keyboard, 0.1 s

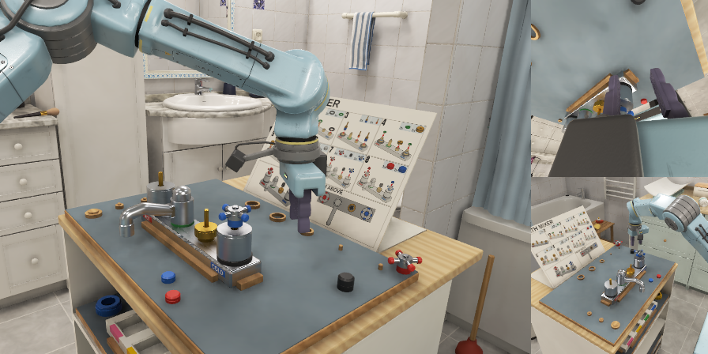R 58 247 600, 6 100 1, 18 0 -98, 39. Base. Camera 1179, 1 30 95, 100 -4 0

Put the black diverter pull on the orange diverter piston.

> d17 f9 s3 q3 j1
